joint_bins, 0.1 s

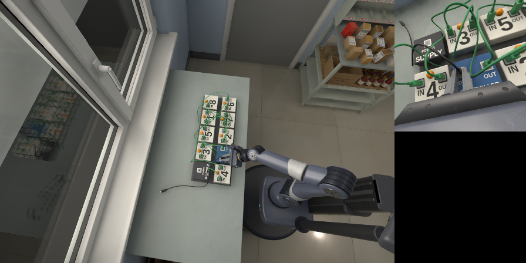R joints 28 5 114 36 30 -54, 451 -131 834, 63 0 -77, -1 -100 -1, 12. Torso joints 277. Base. Camera 554 168 1935, 6 -37 -93, -99 -14 -1

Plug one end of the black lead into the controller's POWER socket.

128 129 129 131 127 125 0 128 128 128 128
